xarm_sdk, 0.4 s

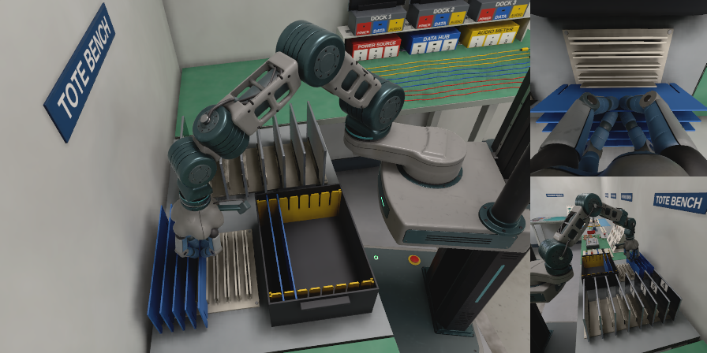R 598 265 107, 13 3 -99, 53 84 10, 8, tips 0 -13 158, 15 0 157, 0 14 158, -15 0 157. Base. Camera 346 710 795, 13 -70 -70, -99 -12 -7
arm.set_servo_cartesian([597.6, 265.2, 107.2, 174.3, 5.5, 147.5])
arm.set_gripper_position(43)
arm.move_thumb(0.0, -12.7, 157.7)
arm.move_index(14.9, 0.0, 157.1)
arm.move_middle(0.0, 14.5, 157.9)
arm.move_ring(-14.8, 0.0, 157.5)
base.move(0.0, 0.0, 0.0)

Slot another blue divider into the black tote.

arm.set_servo_cartesian([598.2, 264.7, 117.4, 174.3, 5.5, 147.5])
arm.set_gripper_position(0)
arm.move_thumb(0.0, -7.1, 155.7)
arm.move_index(7.5, 0.0, 154.7)
arm.move_middle(0.0, 5.2, 154.2)
arm.move_ring(-6.7, 0.0, 154.6)
base.move(-0.1, 0.0, 0.0)
